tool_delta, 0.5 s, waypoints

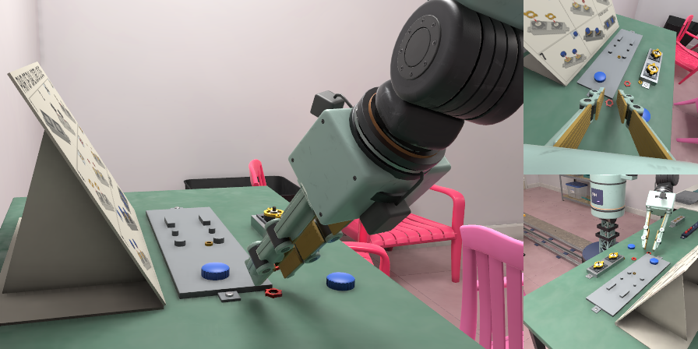R 23 248 681, -41 71 57, 82 0 58, 33. Camera 293, 0 21 98, 100 -2 0

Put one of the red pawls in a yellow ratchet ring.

R489500512500500500497
